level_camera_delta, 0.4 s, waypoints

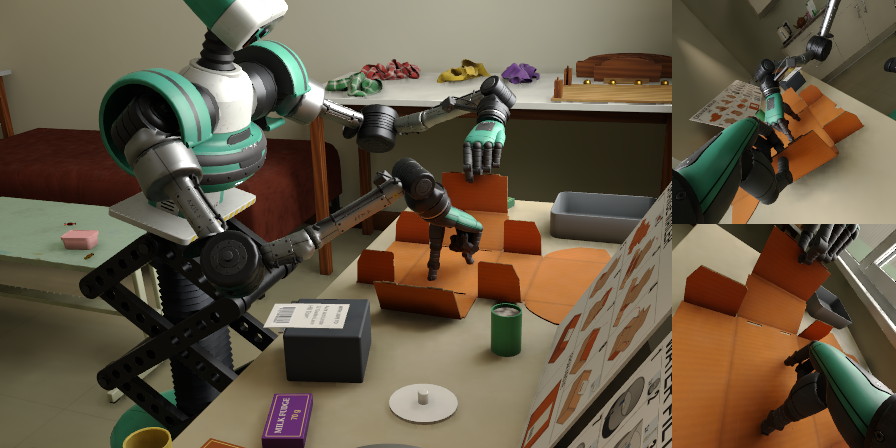R 184 557 1287, 1 100 0, 79 -1 62, 61, tips 14 -7 125, 15 94 127, 6 45 63, -10 43 56, -22 42 51. L 250 459 1460, -12 95 -27, 38 30 88, 0, tips 17 -41 106, 19 -55 108, 6 -45 63, -10 -43 56, -22 -42 51. Base. Camera 1311, -2 34 94, 100 6 0

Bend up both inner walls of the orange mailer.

R499509499500500501485t500511503i500494501m500500500r500499500l501499501 L504505506497501502500t503485491i503516488m500500500r500501500l500500500 B500500500
